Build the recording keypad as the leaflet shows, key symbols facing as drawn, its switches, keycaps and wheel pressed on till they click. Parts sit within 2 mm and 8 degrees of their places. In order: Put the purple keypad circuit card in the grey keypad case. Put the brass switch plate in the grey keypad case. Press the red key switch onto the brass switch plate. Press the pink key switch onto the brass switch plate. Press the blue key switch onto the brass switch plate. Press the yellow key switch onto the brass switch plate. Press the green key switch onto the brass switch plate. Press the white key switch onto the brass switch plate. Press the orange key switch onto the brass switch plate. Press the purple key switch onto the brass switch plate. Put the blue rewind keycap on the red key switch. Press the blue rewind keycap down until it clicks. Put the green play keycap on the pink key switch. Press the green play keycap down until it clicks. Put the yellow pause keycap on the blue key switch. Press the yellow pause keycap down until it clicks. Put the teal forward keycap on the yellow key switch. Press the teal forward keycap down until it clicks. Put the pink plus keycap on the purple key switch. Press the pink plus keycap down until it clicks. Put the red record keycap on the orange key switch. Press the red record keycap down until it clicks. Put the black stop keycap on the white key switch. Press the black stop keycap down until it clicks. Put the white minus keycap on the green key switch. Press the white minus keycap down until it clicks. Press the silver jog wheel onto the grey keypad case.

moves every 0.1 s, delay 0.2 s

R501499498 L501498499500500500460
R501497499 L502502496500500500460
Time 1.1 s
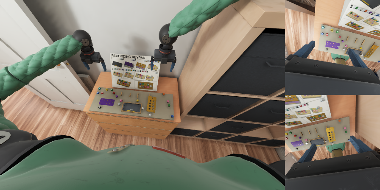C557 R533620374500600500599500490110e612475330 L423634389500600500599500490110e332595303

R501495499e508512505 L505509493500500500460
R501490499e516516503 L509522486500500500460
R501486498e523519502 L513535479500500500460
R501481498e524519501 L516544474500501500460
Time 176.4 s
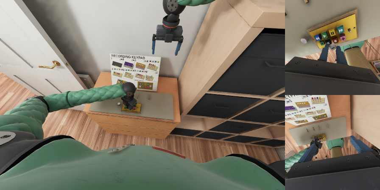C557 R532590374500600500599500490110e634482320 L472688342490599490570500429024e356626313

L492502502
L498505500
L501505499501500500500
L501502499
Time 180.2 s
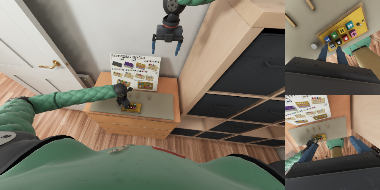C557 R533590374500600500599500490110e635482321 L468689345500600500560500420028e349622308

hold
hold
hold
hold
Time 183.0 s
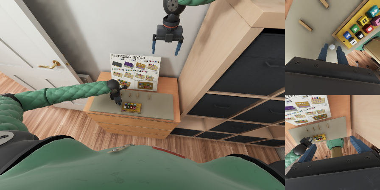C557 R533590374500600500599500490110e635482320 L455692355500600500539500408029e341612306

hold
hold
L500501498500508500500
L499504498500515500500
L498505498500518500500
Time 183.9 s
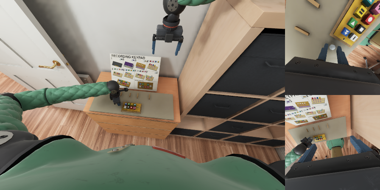C557 R533590374500600500599500490110e635482320 L454694354500600500515500401029e341611306

L501504499
hold
hold
L501499499500500501494
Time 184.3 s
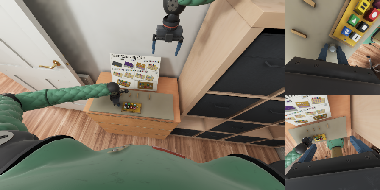C557 R533590374500600500599500490110e635482320 L454697354500600500514500401029e341612306

hold
L501499499500500500500
hold
hold
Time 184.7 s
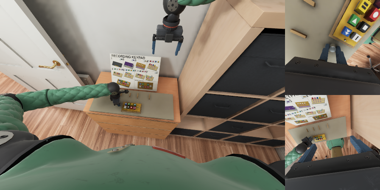C557 R533590374500600500599500490110e635482320 L454698354500600500514500401023e341612306

hold
L501498499500500500487
hold
hold
hold
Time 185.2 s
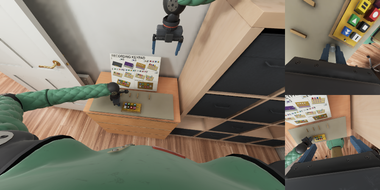C557 R533590374500600500599500490110e635482320 L454697354500600500514500401020e341612306

L501492499
L500481499
L505474498500501500500
L512475496500502500500
L527482493500505500500e516506519
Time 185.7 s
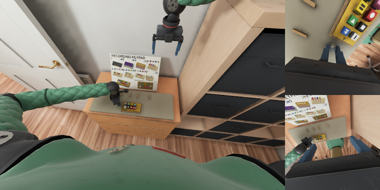C557 R533590374500600500599500490110e635482320 L454693354500600500514500401020e340610306

L542489490500508501500e529516527
L555494487500510501500e540524532
L559497486500511500500
L555499486500510500500
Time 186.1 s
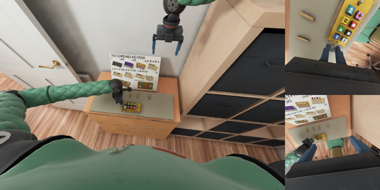C557 R533590374500600500599500490110e635482321 L467687351500600500505500400020e350615316

L550498487500510500500
L539497490500508500500
L527497493500505500500
L515499495500502499500
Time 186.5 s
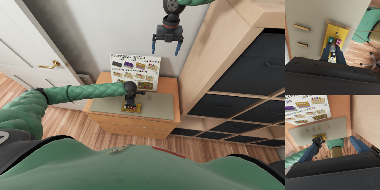C557 R532590374500600500599500490110e634481320 L488686346500600500491500400020e366624324

L506503497
L501505499
L500504500
L500502499
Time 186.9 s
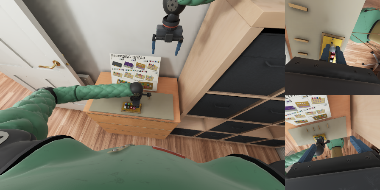C557 R532590374500600500599500490110e634481320 L493687345500600500488500401020e369626326

hold
hold
hold
hold
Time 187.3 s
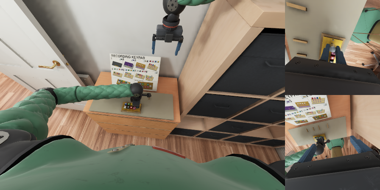C557 R532590374500600500599500490110e634481320 L493688345501600500488500401020e369626325

hold
L500499500500500501500
L499500500
hold
L500500499
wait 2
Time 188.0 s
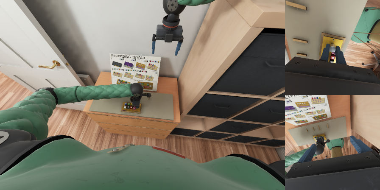C557 R532590374500600500599500490110e634481320 L493689345500600500488500401020e369626325

hold
L501499499501501500500
L501500499
L501501498
L500501498
L500502499
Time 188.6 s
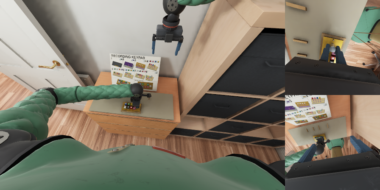C557 R532590374500600500599500490110e634481320 L493689345500600501487501401020e369626325

L500503500
hold
hold
hold
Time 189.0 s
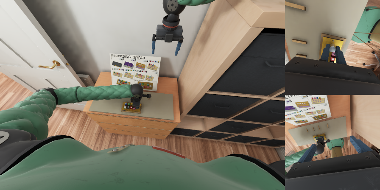C557 R532590374500600500599500490110e634481320 L493691345500600501487500401020e369627325

L500502499
L500506499
L500509499
L500509499
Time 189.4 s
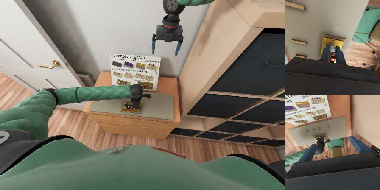C557 R532590374500600500599500490110e634481320 L493692345500600500487500401020e369627325

L500508499
hold
hold
hold
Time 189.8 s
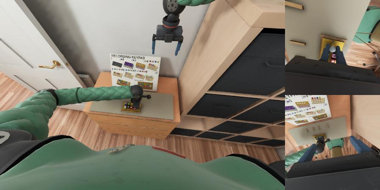C557 R532590374500600500599500490110e634482321 L493693346500600501487501401020e370628325

L500501499500500500510
L500498499500500500506
L500497499
hold
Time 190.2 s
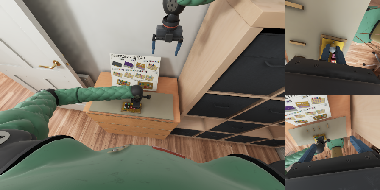C557 R532590374500600500599500490110e634482321 L493693345500600500487500401029e369628325

L500497498
L500497498
L500493499
L500487499
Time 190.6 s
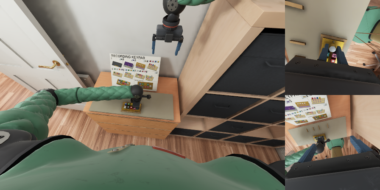C557 R532590374500600500599500490110e634481320 L493692345500600500487500401026e369628325

L500479499
L501473499500500500540
L501465499500500500540e500487512
L501461499500500500540
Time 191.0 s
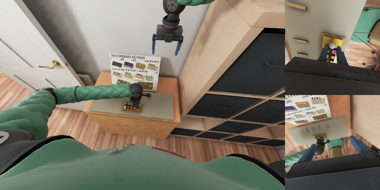C557 R532590374500600500599500490110e634481320 L493685345500600501487501401026e369625326

L501460499500500500540
L501462498500500500540
L500469499500500500525
L500478499
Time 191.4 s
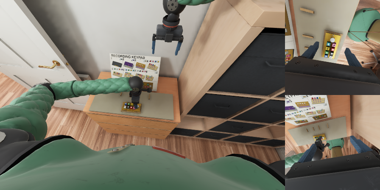C557 R532590374500600500599500490110e634481320 L493669345500600501487501401105e368620330

L500486499
L501491499
L501495499
hold
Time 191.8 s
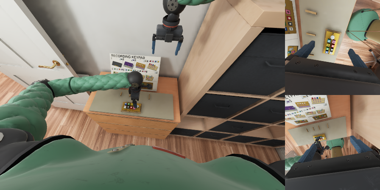C557 R532590374500600500599500490110e634481320 L493663345500600501487501401110e368617332

hold
hold
hold
hold
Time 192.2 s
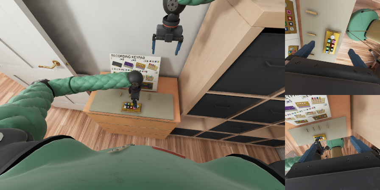C557 R532590374500600500599500490110e634481320 L493663345500600501487501401110e368617332

hold
hold
hold
hold
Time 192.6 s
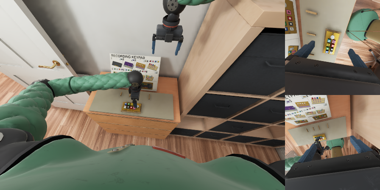C557 R532590374500600500599500490110e634481320 L493663345500600501487501401110e368617332

done
